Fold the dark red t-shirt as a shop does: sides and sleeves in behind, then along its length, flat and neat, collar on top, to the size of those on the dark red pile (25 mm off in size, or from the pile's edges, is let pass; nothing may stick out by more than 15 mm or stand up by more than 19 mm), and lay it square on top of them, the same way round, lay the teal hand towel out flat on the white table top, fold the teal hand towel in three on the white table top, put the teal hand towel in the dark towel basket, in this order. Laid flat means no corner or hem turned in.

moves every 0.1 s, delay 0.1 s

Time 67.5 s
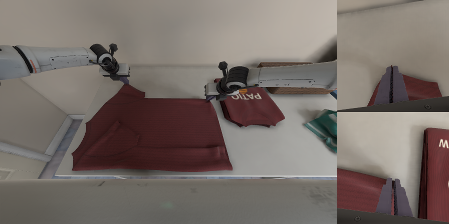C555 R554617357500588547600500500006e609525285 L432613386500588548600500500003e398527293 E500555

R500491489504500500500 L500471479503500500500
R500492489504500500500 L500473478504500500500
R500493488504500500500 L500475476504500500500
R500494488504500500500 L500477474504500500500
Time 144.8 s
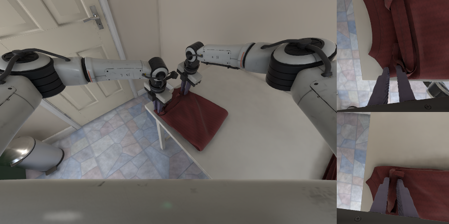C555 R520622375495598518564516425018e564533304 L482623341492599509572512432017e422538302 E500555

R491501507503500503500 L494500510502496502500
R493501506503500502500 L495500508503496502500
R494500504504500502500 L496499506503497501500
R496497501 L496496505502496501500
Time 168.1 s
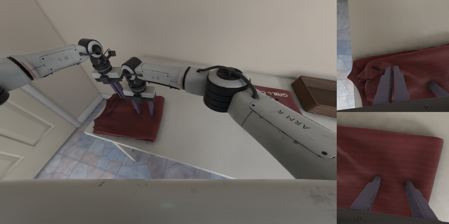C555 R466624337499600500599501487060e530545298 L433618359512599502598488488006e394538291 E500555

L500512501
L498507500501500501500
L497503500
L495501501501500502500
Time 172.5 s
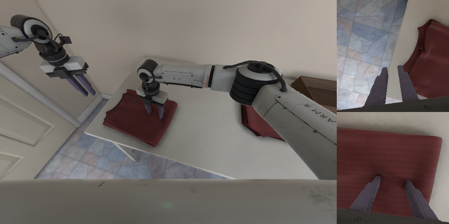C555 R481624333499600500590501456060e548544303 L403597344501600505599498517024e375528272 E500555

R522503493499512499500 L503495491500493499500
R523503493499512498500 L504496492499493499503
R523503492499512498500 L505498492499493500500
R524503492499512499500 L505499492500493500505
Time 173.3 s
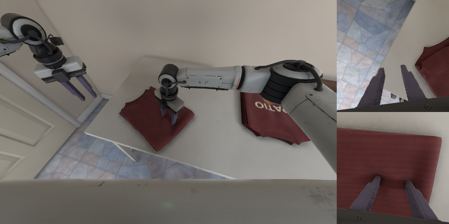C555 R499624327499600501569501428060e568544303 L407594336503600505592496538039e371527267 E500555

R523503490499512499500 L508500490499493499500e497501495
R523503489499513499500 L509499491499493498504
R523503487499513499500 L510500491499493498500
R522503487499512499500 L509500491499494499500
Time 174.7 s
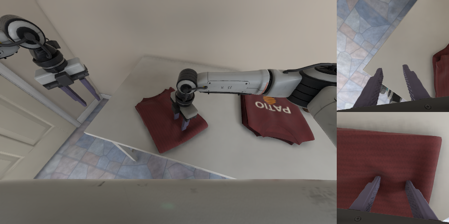C555 R512624320499600500547501412060e583543300 L413593330505600504585494552048e370527264 E500555

R519503486500511499500 L510500491499494499509
R522503483499513500500 L513499489499493499500
R520503483498513500500 L514499490500493499513
R518503483498513499500 L515499489499493498500
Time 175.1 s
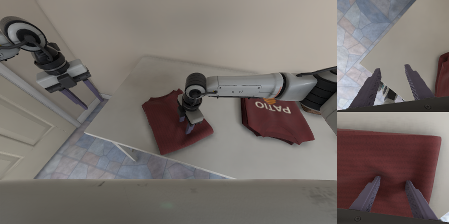C555 R518624315499600501534501406060e590543297 L417593326506600503580493559061e369527263 E500555

R517503483499513499500 L515500489499493498504
R516503482499512499500 L516500489499493498500
R515503481499511499500 L517500488499493499505
R514503480499510499500 L517500488499493499500
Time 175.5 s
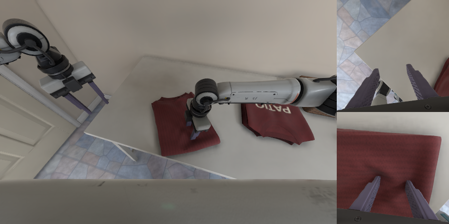C555 R525624308499600501517501401060e597543293 L424593321508600503573492568070e369527263 E500555

R514503479498510500500 L517500488499493498504
R513503478498511500500 L518500488499493498500
R512503478499511499500 L519500488499493498505
R510503478499511499500 L520499489499493498500
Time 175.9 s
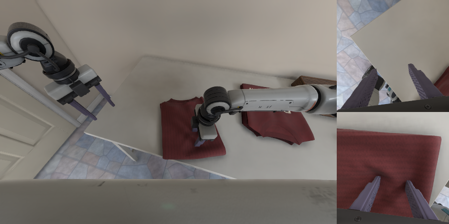C555 R530624300499600501501501400060e603544289 L432593316510599503565491576079e369527263 E500555

R509503479498510500500 L520499488499493499504
R507503480498510500500 L521500488499493499500e503497506
R506503482499510499500 L522500488499494498504e505495507
R505503484499508499500 L522500488499494498500
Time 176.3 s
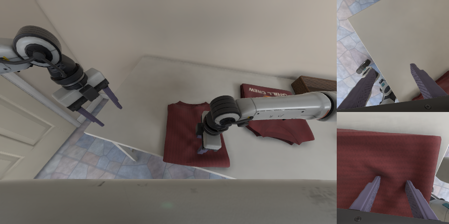C555 R533624292499600501486501401060e607545286 L441593311512599503556491582087e371526266 E500555

R504503484498505500500 L522500487500493498505
R503503485498503500500 L523499487500493498500
R503503486499503500500 L523500488499493499504
R503503487499504500500 L524500488499493499500
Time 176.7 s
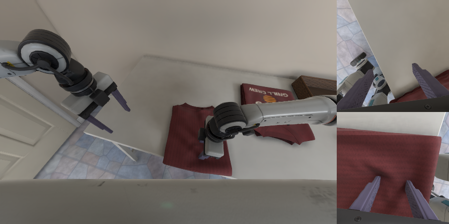C555 R534624287500600501480501402060e609546284 L451592305514599504547490588096e373525270 E500555

R502503488 L525500487499493498504
R501503488498503500500 L525500487499493498500
R500503490498503500500 L523500488499494498500
R500503493 L514500492499496499500
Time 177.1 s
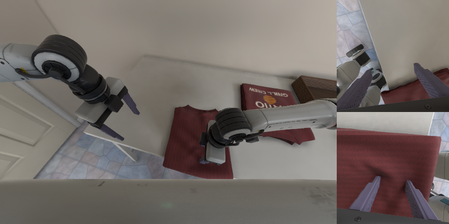C555 R534624282500600501475501403060e609547283 L462592299515599504537490593100e379524276 E500555

R500503496499501500500 L505500497
hold
L500500501
hold
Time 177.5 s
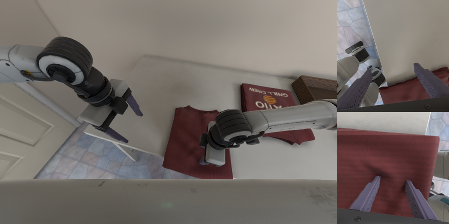C555 R534624282500600501474501403060e609547283 L464592298515599504534491593100e381523279 E500555

hold
hold
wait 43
R500503495499502500500
R500503494499503500500
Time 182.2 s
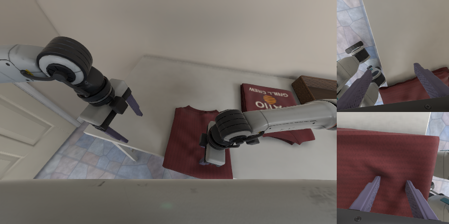C555 R534624282500600501474501404060e609547283 L464592298516599504534491593100e381524279 E500555

R500503493498503500500
R500503493498504500500
R500503493499504500500
R500502493499503500500
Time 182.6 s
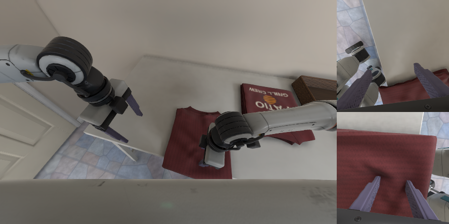C555 R534624280500600501469501405060e609548284 L464592298516599504534491593100e381524279 E500555

R501496495
R501489497499501501510
R503483499501500502500
R504480501502499502520
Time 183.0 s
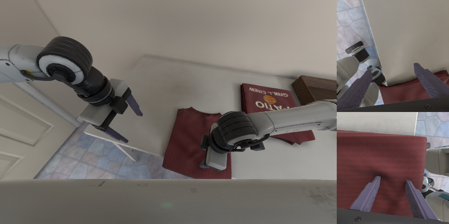C555 R534620278499600501467500406061e609547283 L464592298516599504534491593100e381524278 E500555

R503487501
hold
R500500501500500500500
hold
hold
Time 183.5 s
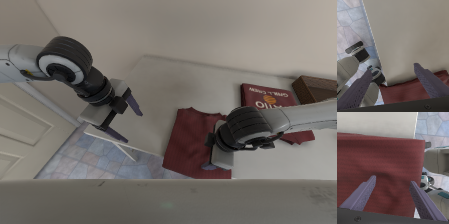C555 R535616279498600502468502405080e612544282 L464592298516599504534491593100e381524278 E500555

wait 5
R502492508500500500505
R504485517500500501510
R505482521
R505482521499500500512
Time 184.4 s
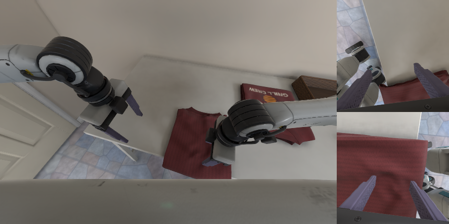C555 R536612282497600503468501405083e613542281 L464592298516599504534491593100e381524279 E500555

R505482521
R505482521500499500505e504487498
R505482521e502487499
R505483520500500500500e500490500
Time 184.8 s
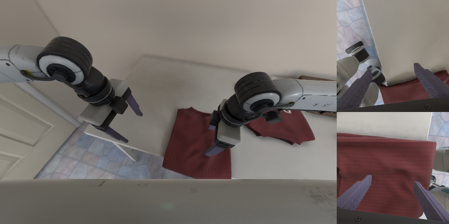C555 R538605292497600501469500405100e615537280 L464592298516599504534491593100e381524278 E500555

R503490512
hold
hold
hold
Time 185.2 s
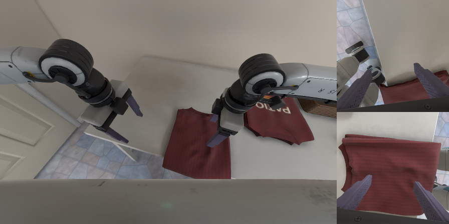C555 R540600297497600501468500405100e615534280 L464593298515599504534491593100e381524279 E500555

B497500499
B490500495
B478500488
B467501482
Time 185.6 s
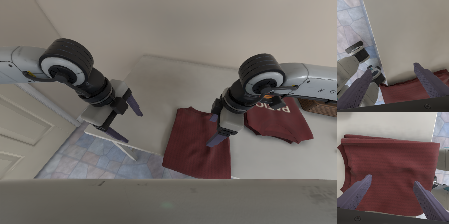C555 R540600297497600501469500405100e615534279 L464593298516599504534491593100e381524278 E500555

B457501477
B449501473
B443501470
B438502468
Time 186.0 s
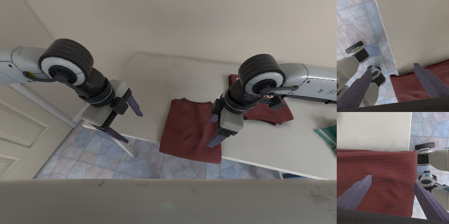C555 R540600297497600501469500405100e615534279 L464593298516599504534491593100e381524278 E500555

B436502466
B436502465
R501500500 B438502466
B442502469
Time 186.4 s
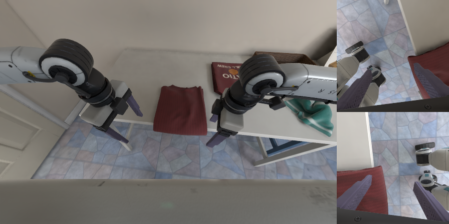C555 R540600297497600501469500405100e615535280 L464593298515599504534491593100e381524279 E500555

B447502472
R499500501 B455501476
B464501481
B475500486
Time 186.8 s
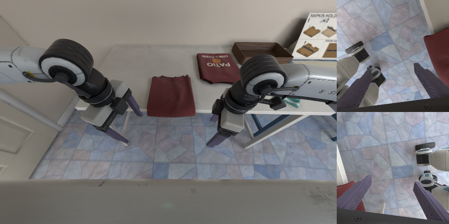C555 R540600297497600502469501405100e615535280 L464593298515599504534491593100e381524279 E500555

B486500492
B493500498
B487500500
R499500500 B472500500
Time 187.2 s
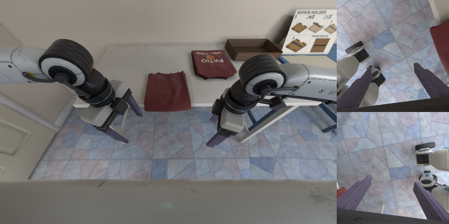C555 R540600297497600502469500405100e615535280 L464593298515599504534491593100e381524279 E500555

B457500500
B451500500
B456500500
B468500500
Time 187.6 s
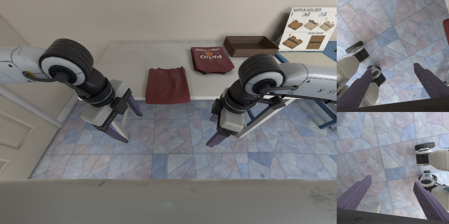C555 R539600297497600501469500405100e615535280 L464593298515599504534491593100e381524279 E500555

B485500500
hold
hold
hold
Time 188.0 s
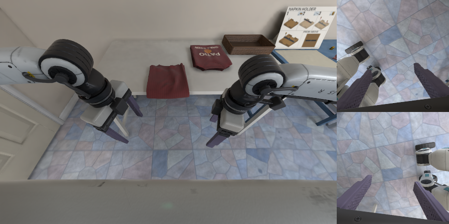C555 R539600297497600502469501405100e615535280 L464593298515599504534490593100e381524279 E500555

hold
hold
hold
hold
E500488
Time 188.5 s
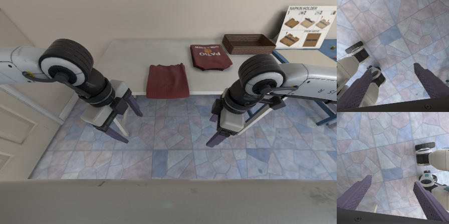C555 R540600297497600501468500405100e615535280 L464593298515599504534491593100e381524278 E500555

E500467
E500449
E500450
E500467
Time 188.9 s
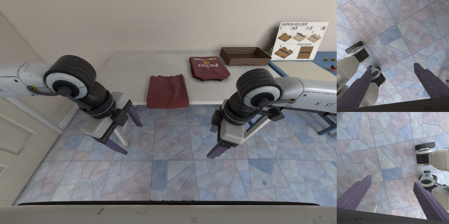C549 R540602295497600501468500405100e615537278 L464595297516599504534491593100e381526277 E500549

hold
hold
hold
hold
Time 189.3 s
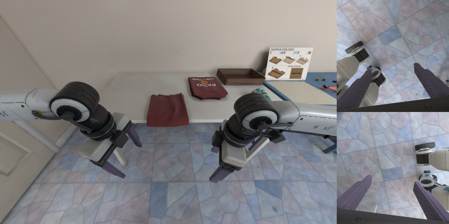C542 R540605294497600501468500405100e615539276 L465598295516599504535491593100e381528276 E500542

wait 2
R497502512504497502500 L500504511503498498500
R494503524509494503500 L501509522506495496500
R492504528511492504500 L501511526507494495500
R492504528511492504500 L501510526507495494500
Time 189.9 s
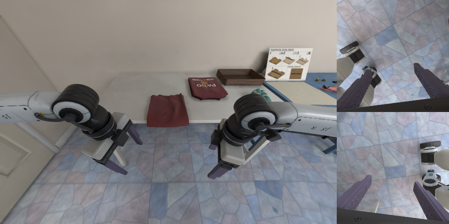C542 R538606299494600508473506404100e615540276 L465599300518598509531486594100e380530275 E500542

R493504528510493504500 L501509525508495494500
R492504527510493505500 L501509525508494495500
R492503526511492505500 L501509524507494495500
R493503526511492504500 L501509524507495495500
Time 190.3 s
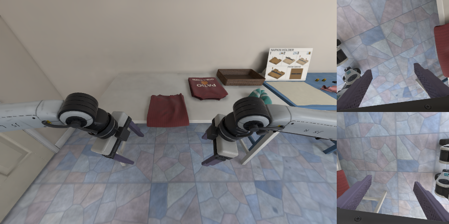C542 R535608311486597522483519403100e616542275 L465604311525594522521473594100e378534272 E500542

R493504525511493504500 L501508524508495495500
R493504524511493504500 L501508524508494494500e497505496
R493504524511493505500e504504494 L500508523507494494500e499506497
R493504524510493505500 L500507523507495495500
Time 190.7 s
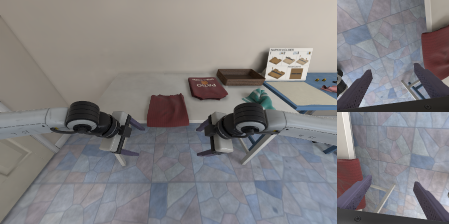C542 R531609322477591535493535406100e618545273 L466608322530589534511461592100e376537271 E500542

R494504523510492504500 L501507523508495495500
R494504522510493504500 L501507523508495495500
R494504522510496503500 L501506522508497497500
R495505522510499501500 L501506521508499499500
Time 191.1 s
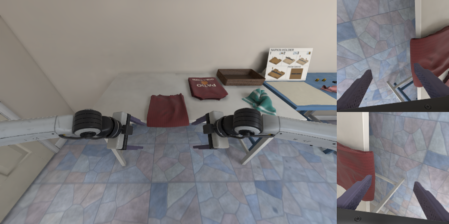C542 R528611333466583545501548412100e619547271 L466611332533582546500451587100e376542270 E500542

R495505522509500500500 L501506521509500500500
R496505522508500500500 L502506521509500500500
R496505521509500500500 L503506521509500500500
R497505520509500500500 L503506521509500500500
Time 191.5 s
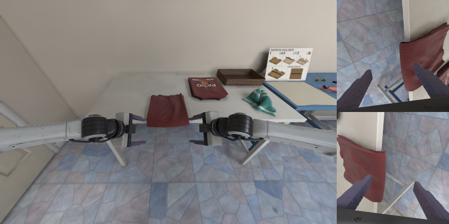C542 R526613343465575556501560420100e617552272 L466614342534575557499440580100e378547271 E500542

R496505520509500501500 L504505520509500500500
R496505520509500501500 L504505520509500500500e507510505
R497505519509500500500 L504505520508500500500
R497505518508500500500 L504505518508500500500
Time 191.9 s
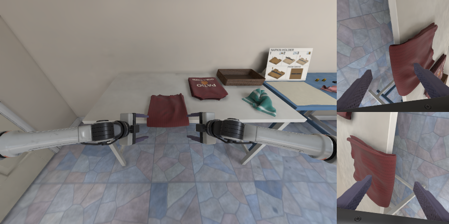C542 R525616352465567565501570429100e614557273 L468616351534567567499429571100e381552273 E500542

R498505515507500500500e494508503 L504503514507500500500
R498504511506500500500e495508501 L505502511506500500500e505516499
R497502510505500500500e495517496 L507500510505501499500e506535489
R499502508504501500500e495522493 L501502509504500500500e506546480
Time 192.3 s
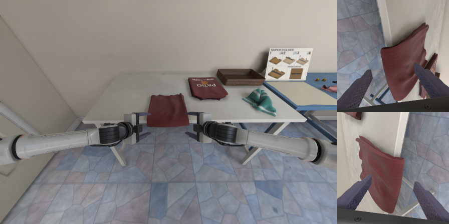C542 R523618358464559572501578437100e611561274 L470618358534559573500422563100e383558274 E500542

R500502504e498515494 L495503505e503530485
L497500501501499500500
L500499500
hold
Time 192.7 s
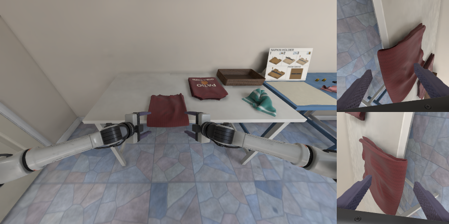C542 R523618361465557575501580440100e610567272 L470618360533557575500420561100e385570269 E500542

R500500500
hold
L501500500
hold
hold
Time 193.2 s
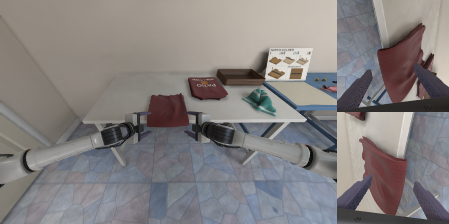C542 R523618361465557575501580440100e610567272 L470618360533557575499420560100e385570269 E500542

R495507505500500500503e493509501 L506506506500500500503e508510501
R489515511499500500506e485517503 L512514511500500500506e517520502
R487517513e483516505 L512517513499500500500e518519504
R490514513499500500504 L510515513499500500509
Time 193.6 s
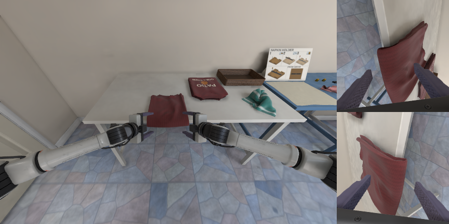C542 R520623364465557574501579439106e607571273 L474623363533557575499421561100e389575269 E500542

R493512513 L507512512
R495512513 L504512513
R498511513 L502511514
R499510514 L501510514
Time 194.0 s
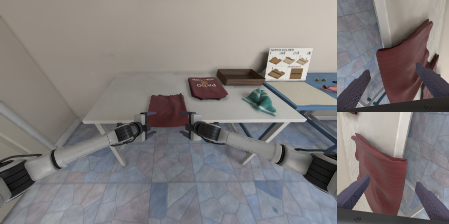C542 R517628370465558574501579439109e601574276 L476628369533558575499421561109e395578272 E500542

R500507515 L500507514
R500506514 L499506514
R500504513 L500504513
R500503512 L500503512
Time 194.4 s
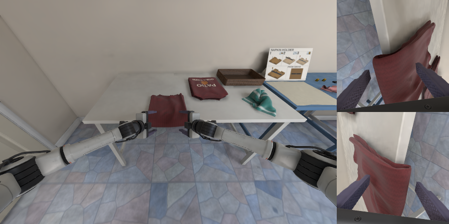C542 R517632376465558574501579439109e597575279 L476632375533558575499421561109e399579275 E500542

R500502511 L500501512
R500501510 L500500511
R500500507
hold
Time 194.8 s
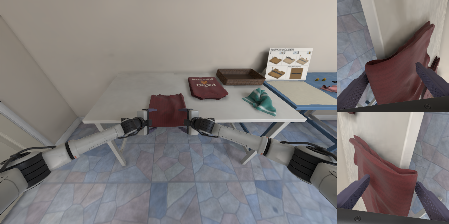C542 R517632381465558574501579439109e594574281 L476632380533558575499421561109e401578278 E500542

L501500500
hold
L500500500
hold
R500499499500500500489 L500499499500500500489
R500497497 L500498498
